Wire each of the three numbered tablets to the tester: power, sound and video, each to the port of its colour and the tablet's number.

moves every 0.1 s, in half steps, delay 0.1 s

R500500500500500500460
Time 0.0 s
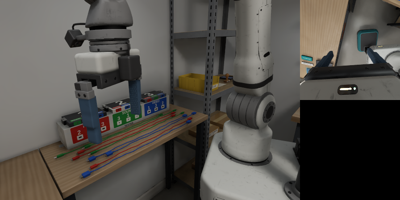C518 R485534323499600500546500589110e562453371

R500498518501500501460
R500496548503502503460
R501492582504504504460
R499490608505506506460
R499490619507508507460
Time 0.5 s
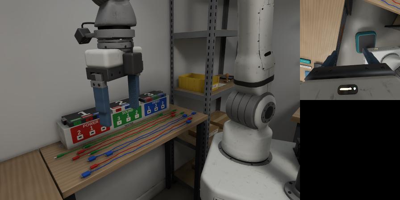C518 R485533336497600502548500588080e566452374

R498490622508508509460
R498488622508510509460
R498488622509510510468
R498490622511510512500
R498490622511510512500
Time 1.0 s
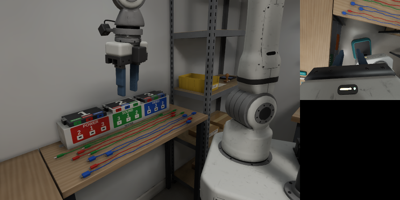C518 R485530369489599509555499583035e579451381

R497490623509510510500
R497488623511510512500
R497488623511512512500
R498488625511512512500
R498488625511510512500
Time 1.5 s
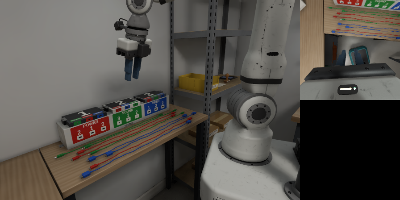C518 R485527402480596519563499577026e587451381

R497488623512510511500
R497488623512510511500
R497490623511510512500
R498488625509510510500
R498488625509510510500
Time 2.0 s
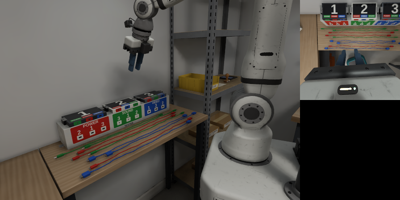C518 R485524436472592529570499571026e584451379

R498488625508510509500
R497488623508508509500
R498490609507506507500
R498492582507504505500
R498494549
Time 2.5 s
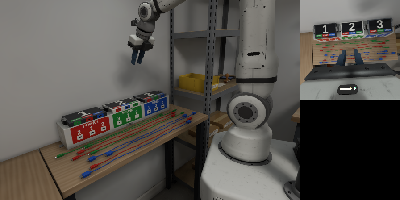C518 R485521467468588536575500566026e574451386

R499498520501502501500
hold
hold
hold
R500506500
R500514500e500516500
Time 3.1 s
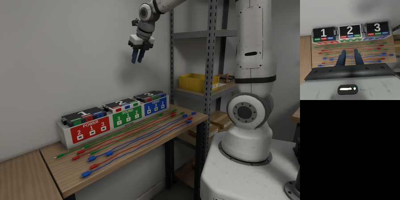C518 R484521471467587538576500565026e571451388

R500526500e501530499
R500534500e501538499
R500540500e500540500
R500550500e499542501
R500552500e499542501
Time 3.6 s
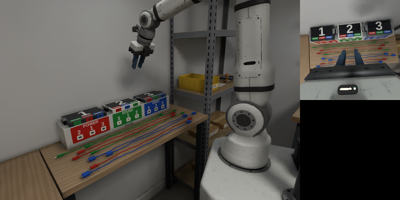C518 R484529471467587538576500565026e571459388

R500546500e500542500
R500540500e500542500
R500540500e500542500
R500542500e500542500
R500542500e500542500
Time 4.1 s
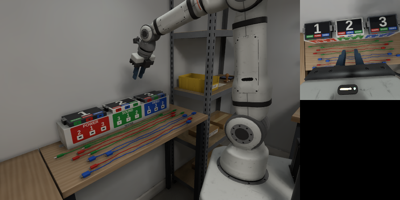C518 R484541471467587538576500565026e571470388

R500540500e501542499
R500540500e501542499
R500542500e500542500
R500542500e500542500
R500542500e500542500
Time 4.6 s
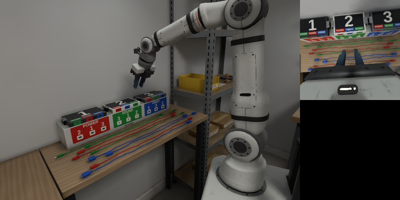C518 R484553471467587538576500565026e571482388

R500542500e500542500
R500542500e501542499
R500542500e501542499
R500538500e501542499
R500540500e501542499
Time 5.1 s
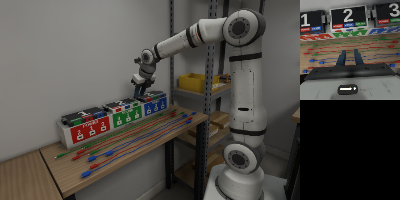C518 R484565471467587538576500565026e571493388

R500542500e501542499
R500542500e500542500
R500536500e501542499
R500528500e503540497
R500518500e503528497
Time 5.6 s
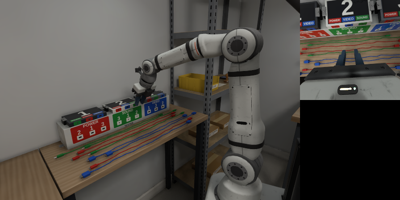C518 R484576471467587538576500565026e571505388

hold
hold
hold
hold
hold
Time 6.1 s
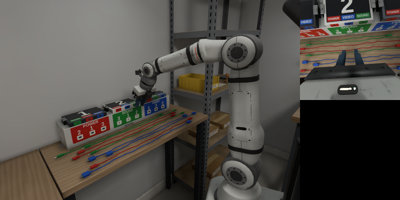C518 R484578471467587538576500565026e571509388

R518512524501500501481
R538522552504500502500
R555532577505500503500
R566540589507500507500
R572542596509500508500
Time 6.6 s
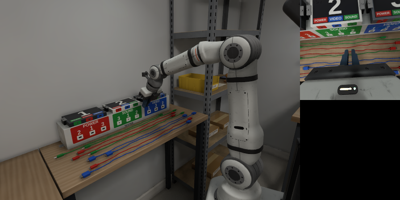C518 R493583483465585540576500565005e571509390

R572540596509500508500
R568542598508500506500
R564546599508500506500
R545556599508500506500
R524564594508500506500
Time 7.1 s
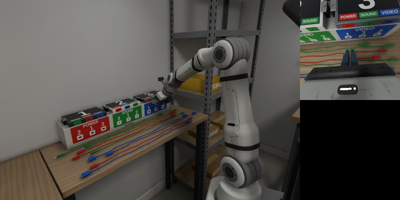C518 R512595510459579546575501566004e569511403

R500562572505500503500
R483548544
R483526517503500500500
hold
hold
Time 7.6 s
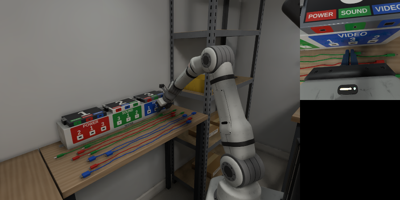C518 R511608524458577549575500566004e564517420

hold
R499500501
hold
R496508504
R488522513
R486532515
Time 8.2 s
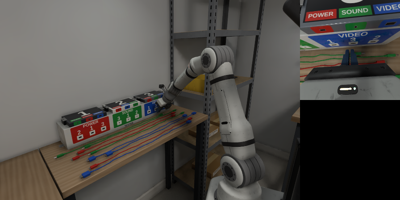C518 R510609524458576549575500566004e564517420

R493532507
R499524501
R500516500
R504508496
R509502489
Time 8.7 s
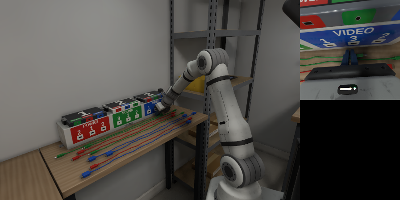C518 R509616526458576549575500566004e562520425

R512500487
R512500487
R509492489
R504476496
R503474500500510500500
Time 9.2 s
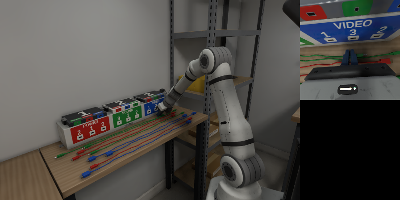C518 R511614523458576549575500566004e563518422

R505484503500524500500
R508494503499534501500
R511496504499534501500
R510496502499532501500
R507498502499532501500
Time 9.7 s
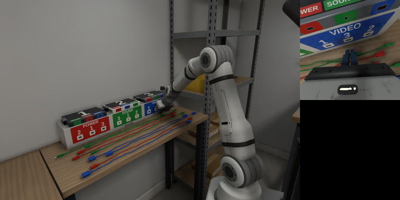C518 R513611524470576557589501546004e563517418

R508498503500532500500
R510498502500534500500
R510496502500538503500
R511496504500540503500
R514496504499546501500
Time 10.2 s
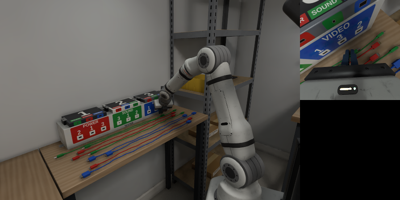C518 R516610524488577563599503516004e560517417

R514496501499552501500
R516496500501554501500
R516496500501554501500
R514496498499554501500
R513496497499548501500
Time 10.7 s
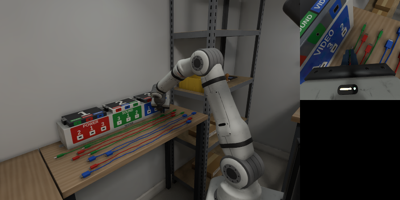C518 R520609524518577561595504468004e554519419

R509498498499528501500
hold
hold
hold
R495496491494502502518
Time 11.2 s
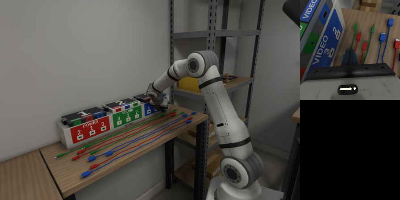C518 R521609524527578557587504452004e551521422

R490490482488508508500
R486488478482512510500
R486488478478512511500
R486490481480510510500
R488490484485508508500
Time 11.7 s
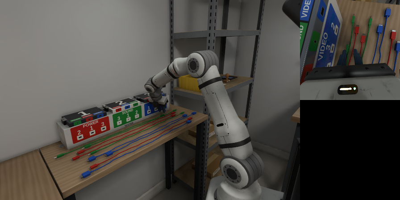C518 R518606519525587543583504444022e551521422

R494496490493504504500
hold
hold
hold
R496504501503478500485
R490508501508458501500
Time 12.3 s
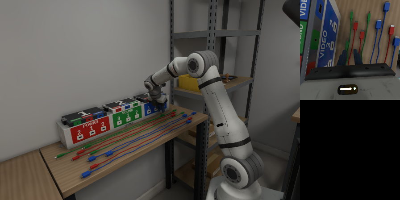C518 R517606517524589538581503442022e551521423

R489506499510450499500
R489506499510450499500
R489506502510450499500
R490506501510450499500
R489506499508450501500
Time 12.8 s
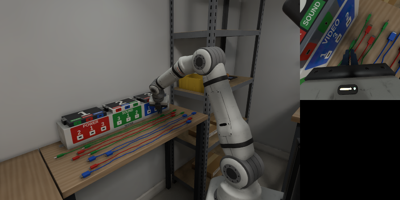C518 R514608518505585552598505482004e556517417

R489506499508450501500
R487506498508450501500
R489506496508452501500
R490506495508456501500
R492504497508460501500
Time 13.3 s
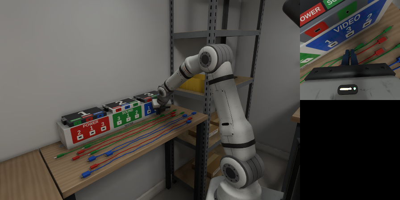C518 R511610517479581555596505529004e561515414

R492504497507462499500
R490506495507464499500
R489508494507464499500
R492510497507470499500
R494518500
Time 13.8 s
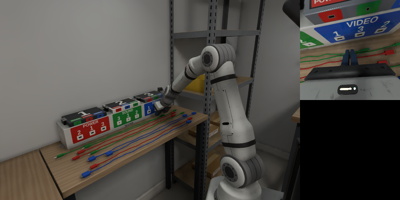C518 R508611516461577550580501560004e563515415

R497522500
R500518500500498500500
R504508496
R512502487
R518500478
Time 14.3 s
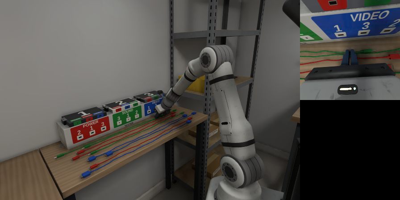C518 R508615516458577549575500566004e563516418

R521500476
R517494480
R506478492
R501474504500506500500
R503484513500518500500
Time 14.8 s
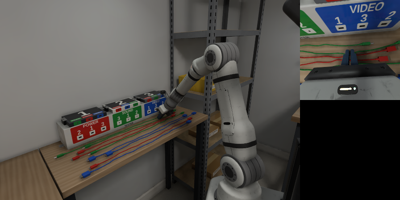C518 R512613511458576549575500566004e566514413

R508492515499528501500
R509496516499532501500
R508496515499530501500
R506498513500528500500
R508498512500528500500
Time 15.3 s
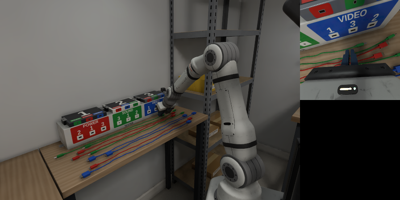C518 R514611515469577556588501547004e564514412

R508498512500530503500
R509498513500534503500
R510496515500536500500
R512496516500542500500
R513496518500548503500
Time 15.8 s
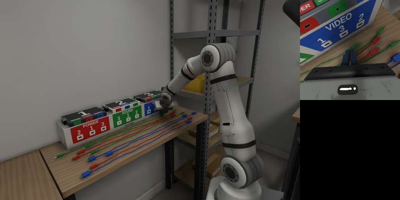C518 R516610518486577563598502519004e561515413

R513494518500552503500
R513496518500552503500
R513496518500550503500
R514496519499550501500
R511496512500536500500
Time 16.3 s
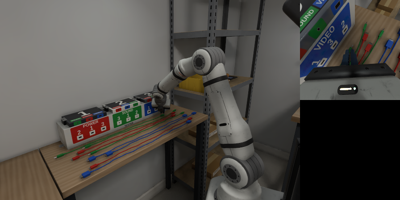C518 R519609523514577562596504473004e555518418

R504498504
R503498500500502500500
R500500500
R499500501500500500522
R497500503
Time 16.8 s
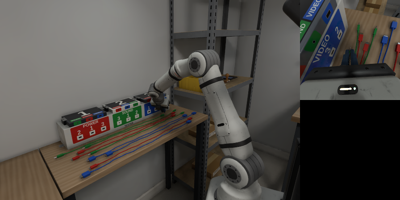C518 R521609525524577559591505458004e552520421

R493502507500502500500
R488510508500504500500
R488520508
R494524505
R497522503
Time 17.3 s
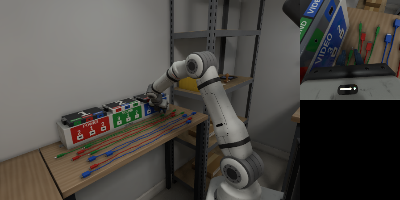C518 R518611526525577558590504456026e550522424

R499516501
R499510501
R500508500
R500510500
R500510500
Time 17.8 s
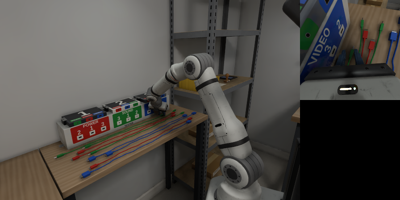C518 R518615527525577559590505456026e549524426

hold
hold
R501504499500500500474
R501502499
hold
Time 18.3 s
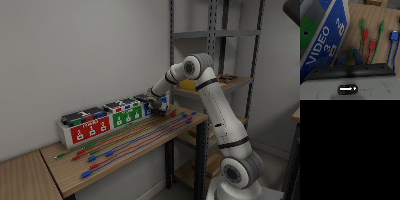C518 R518616527525577559590505456026e548524426

hold
R500502500
hold
hold
hold
R499482477
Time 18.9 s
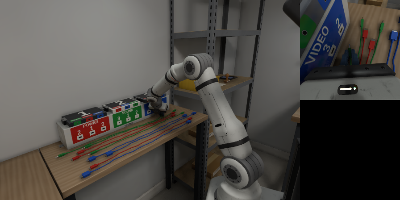C518 R518616526525577559590505456009e548524426

R497462454499496501500
R497444436500480500500
R491442430499462499500
R484448431499452499500
R477458438499450499500
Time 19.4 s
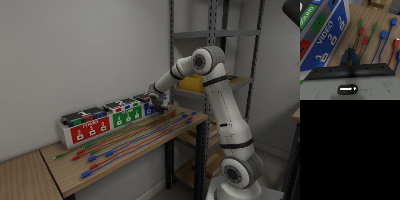C518 R517606514516577562595504470009e556516412

R469470444500450497500
R464478447500450497500
R456486451499450499500
R449492454499450499500
R442500458499450499500
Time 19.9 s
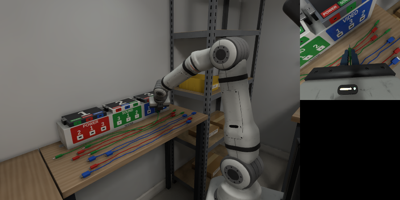C518 R508598499488577563599502517009e566510397

R437508465499450499500
R432520483499450499500
R429532501500452497500
R441536518500466497500
R457534527500482500500
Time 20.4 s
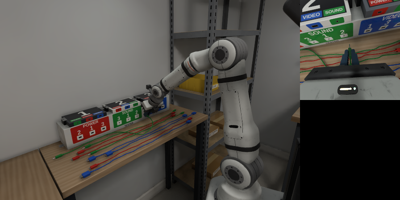C518 R490601492463578551581500559009e564511400

R479522521
R492510509
hold
R501500499500498500500
R500500500
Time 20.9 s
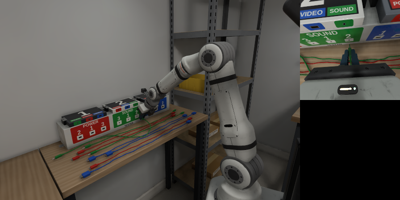C518 R485606496459578548576500565009e559513406

hold
hold
R497500503
R495500507501500501500
R492500509504500502500
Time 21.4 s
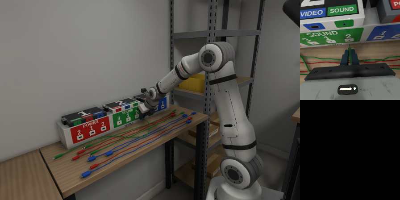C518 R484606496459578547575500566009e559513406

R492498509
R491498508501500501500
R494498508
R494500508
R494500508
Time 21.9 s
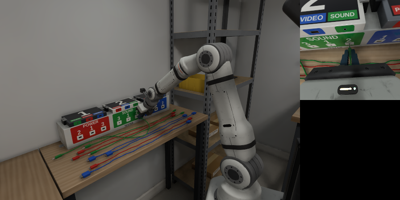C518 R482606499458576549575500566009e557514408

R494500505
hold
hold
R499500501
R496500504
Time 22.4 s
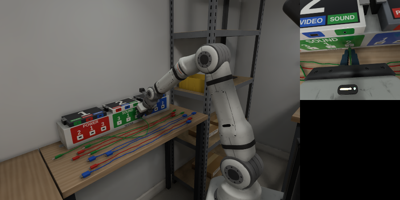C518 R481606500458577549575500566009e556515409

R494500508
R491502511
R491502511
R489502512
R489502512
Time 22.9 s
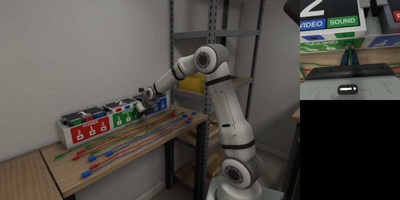C518 R480606501458577549575500566009e555515410

R489502512
R489504512
hold
hold
R495500507
R499498501
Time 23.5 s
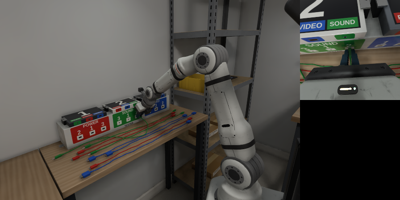C518 R480606502458577548575500566009e555516411

R500498500
hold
hold
R500498500501500501510
R500498500501500501507
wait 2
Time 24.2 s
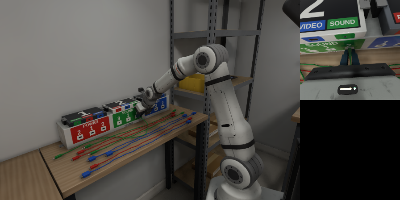C518 R480606502458576549575500566015e555515410

R509492489
R526478469
R531466438
R517460413
R483468403
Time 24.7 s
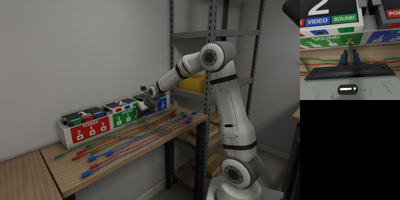C518 R484602495457576549575500566016e561512403

R446482406499500499500
R417494413
R407498419
R406500421
R404500422
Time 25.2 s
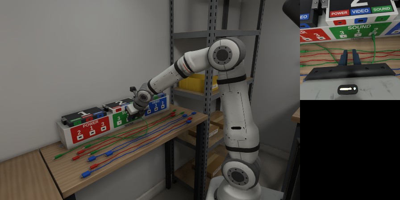C518 R469597470458576549575499566016e561510394

R404500422
R405500423
R405500423
R404500422
R404500422
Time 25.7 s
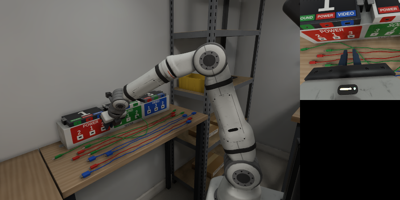C518 R443597449458577549576499566016e547514392

R405502423
R405502423
R404502425
R402514437
R399534461
